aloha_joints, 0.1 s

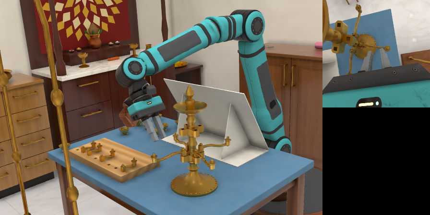R joints -19 12 92 30 81 77, 686 339 187, -22 45 -86, 90 44 1, 22. Base. Camera 1002 1486 642, -27 -92 -29, -95 30 -7
[-0.340, 0.210, 1.604, 0.531, 1.411, 1.343, 0.20, 0.000, 0.000, 0.000]

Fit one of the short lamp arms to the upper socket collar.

[-0.309, 0.169, 1.681, 0.561, 1.270, 1.500, 0.20, 0.000, 0.000, 0.000]
